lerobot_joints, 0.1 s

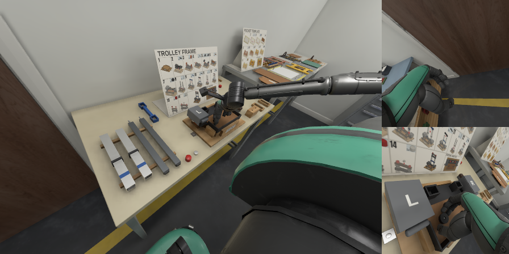R joints 42 118 -50 131 55 -58 97, 391 -493 825, -1 0 -100, 58 -81 0, 28, tips 15 26 124, 24 69 125, 6 69 125, -9 41 58, -22 42 52. L joints -34 61 72 127 65 -86 33, 391 498 929, 0 0 -100, -90 -44 0, 31, tips 15 -24 125, 24 -70 125, 6 -70 125, -10 -40 66, -21 -39 60. Torso joints 157. Base. Head -42 34. Camera 169 -59 1199, 46 -55 -69, -65 -74 16
{"right_j1.pos": 42.2, "right_j2.pos": 118.1, "right_j3.pos": -50.0, "right_j4.pos": 130.7, "right_j5.pos": 55.3, "right_j6.pos": -58.2, "right_j7.pos": 97.1, "right_grip.pos": 29, "right_thumb_x.pos": 15.1, "right_thumb_y.pos": 25.8, "right_thumb_z.pos": 123.8, "right_index_x.pos": 23.8, "right_index_y.pos": 68.9, "right_index_z.pos": 124.9, "right_middle_x.pos": 6.2, "right_middle_y.pos": 68.7, "right_middle_z.pos": 124.6, "right_ring_x.pos": -9.5, "right_ring_y.pos": 41.2, "right_ring_z.pos": 58.0, "right_little_x.pos": -22.3, "right_little_y.pos": 41.5, "right_little_z.pos": 52.2, "left_j1.pos": -34.3, "left_j2.pos": 60.9, "left_j3.pos": 71.6, "left_j4.pos": 127.4, "left_j5.pos": 64.8, "left_j6.pos": -86.1, "left_j7.pos": 32.7, "left_grip.pos": 32, "left_thumb_x.pos": 15.3, "left_thumb_y.pos": -23.8, "left_thumb_z.pos": 124.5, "left_index_x.pos": 23.7, "left_index_y.pos": -69.8, "left_index_z.pos": 125.1, "left_middle_x.pos": 6.0, "left_middle_y.pos": -69.8, "left_middle_z.pos": 124.9, "left_ring_x.pos": -9.5, "left_ring_y.pos": -40.3, "left_ring_z.pos": 66.3, "left_little_x.pos": -21.4, "left_little_y.pos": -38.6, "left_little_z.pos": 60.1, "t1.pos": 156.8, "forward.pos": 0.0, "left.pos": 0.0, "turn_left.pos": 0.0, "pan.pos": -42.0, "tilt.pos": 34.2}

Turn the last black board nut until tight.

{"right_j1.pos": 40.9, "right_j2.pos": 127.0, "right_j3.pos": -56.4, "right_j4.pos": 128.6, "right_j5.pos": 61.7, "right_j6.pos": -28.3, "right_j7.pos": 67.7, "right_grip.pos": 30, "right_thumb_x.pos": 14.7, "right_thumb_y.pos": 24.9, "right_thumb_z.pos": 124.2, "right_index_x.pos": 23.9, "right_index_y.pos": 68.1, "right_index_z.pos": 125.0, "right_middle_x.pos": 6.2, "right_middle_y.pos": 68.6, "right_middle_z.pos": 124.7, "right_ring_x.pos": -9.5, "right_ring_y.pos": 41.3, "right_ring_z.pos": 59.2, "right_little_x.pos": -22.1, "right_little_y.pos": 41.9, "right_little_z.pos": 52.1, "left_j1.pos": -34.3, "left_j2.pos": 61.0, "left_j3.pos": 71.6, "left_j4.pos": 127.4, "left_j5.pos": 64.8, "left_j6.pos": -86.1, "left_j7.pos": 32.8, "left_grip.pos": 32, "left_thumb_x.pos": 15.4, "left_thumb_y.pos": -23.5, "left_thumb_z.pos": 124.6, "left_index_x.pos": 23.7, "left_index_y.pos": -70.5, "left_index_z.pos": 124.8, "left_middle_x.pos": 6.4, "left_middle_y.pos": -69.9, "left_middle_z.pos": 124.9, "left_ring_x.pos": -9.5, "left_ring_y.pos": -40.3, "left_ring_z.pos": 66.5, "left_little_x.pos": -21.1, "left_little_y.pos": -38.6, "left_little_z.pos": 59.8, "t1.pos": 156.6, "forward.pos": 0.0, "left.pos": 0.0, "turn_left.pos": 0.0, "pan.pos": -41.9, "tilt.pos": 34.2}
